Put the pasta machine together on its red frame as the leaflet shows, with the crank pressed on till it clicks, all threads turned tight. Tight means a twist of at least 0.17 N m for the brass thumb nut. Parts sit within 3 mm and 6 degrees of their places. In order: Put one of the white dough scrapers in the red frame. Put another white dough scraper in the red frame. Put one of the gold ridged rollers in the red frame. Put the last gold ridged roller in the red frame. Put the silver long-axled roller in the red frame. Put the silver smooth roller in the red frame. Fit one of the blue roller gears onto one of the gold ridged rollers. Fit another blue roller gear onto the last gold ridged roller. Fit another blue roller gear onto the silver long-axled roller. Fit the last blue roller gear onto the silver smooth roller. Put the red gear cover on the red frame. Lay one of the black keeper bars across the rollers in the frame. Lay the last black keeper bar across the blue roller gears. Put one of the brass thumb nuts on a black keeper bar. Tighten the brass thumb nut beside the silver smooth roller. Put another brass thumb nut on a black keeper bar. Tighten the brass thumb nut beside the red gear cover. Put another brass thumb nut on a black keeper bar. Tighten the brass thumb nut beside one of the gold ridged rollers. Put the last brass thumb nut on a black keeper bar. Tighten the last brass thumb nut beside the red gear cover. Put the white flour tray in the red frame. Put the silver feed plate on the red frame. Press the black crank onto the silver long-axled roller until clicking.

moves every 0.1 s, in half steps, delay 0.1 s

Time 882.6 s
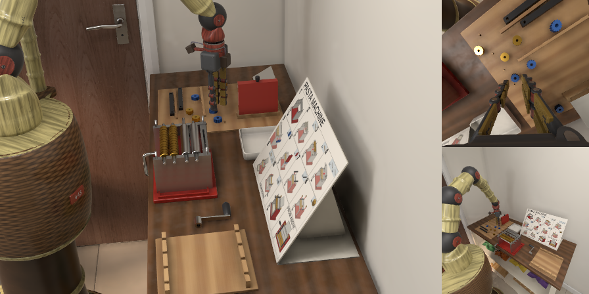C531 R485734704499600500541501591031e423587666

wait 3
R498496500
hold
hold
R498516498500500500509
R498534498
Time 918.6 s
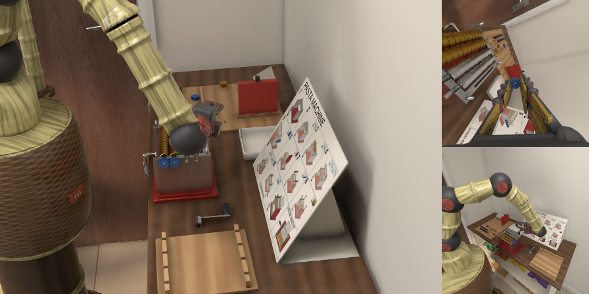C531 R485699622513528595527407524022e421594586

R456502414525474481500
R458512415525474481500
R461532419525476481500
R465556427522478484500
R476584454514486491500
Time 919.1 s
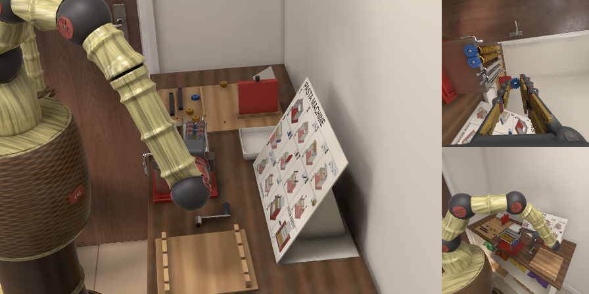C531 R475702599497505600506400505022e426614569

R487600483505494495500
R494590509
R495566521
R497534524
R496512520
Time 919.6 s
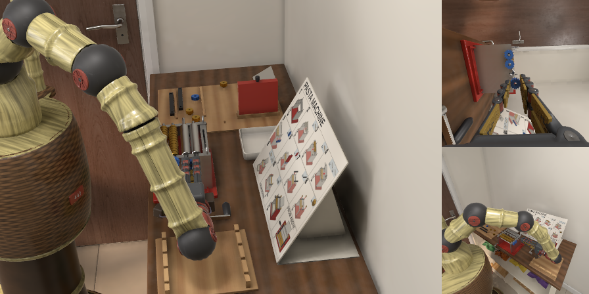C531 R472722594491498600500400498022e431636562

hold
hold
R500498502500498500500
R500498502
hold
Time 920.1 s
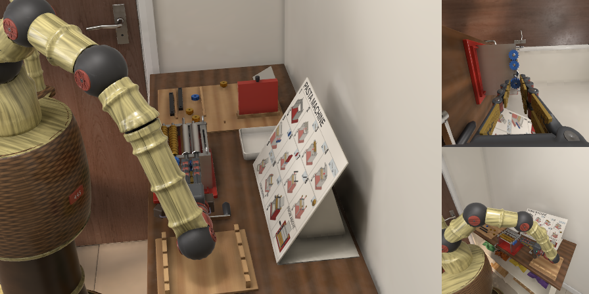C531 R472724597490499600500400499022e431637563

hold
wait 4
R500498502
hold
R499496504
hold
